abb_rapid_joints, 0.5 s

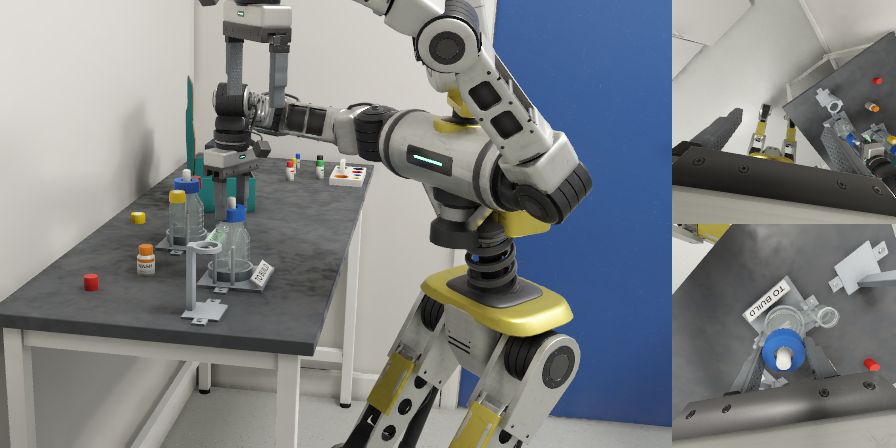R joints 77 79 -61 128 -82 104 114, 319 -314 138, 0 0 -100, 91 42 0, 53. L joints 142 -8 -136 35 -22 110 -147, 467 35 415, 0 0 -100, 0 -100 0, 110. Torso joints 350. Base. Camera 1062 1106 592, -55 -79 -28, -83 56 5
T_ROB_R: MoveAbsJ [76.6,79.5,-61.5,128.2,-82.1,103.8,114.1], vmax, fine, tool0;
T_ROB_R: g_MoveTo 52.7;
T_ROB_L: MoveAbsJ [142.2,-7.5,-135.8,35.0,-22.1,110.4,-147.5], vmax, fine, tool0;
T_ROB_L: g_MoveTo 110.0;
Set_torso [349.6];
Set_base [0.0,0.0,0.0];

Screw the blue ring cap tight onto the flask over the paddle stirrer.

T_ROB_R: MoveAbsJ [75.8,79.5,-60.9,128.1,-82.3,103.4,152.6], vmax, fine, tool0;
T_ROB_R: g_MoveTo 63.7;
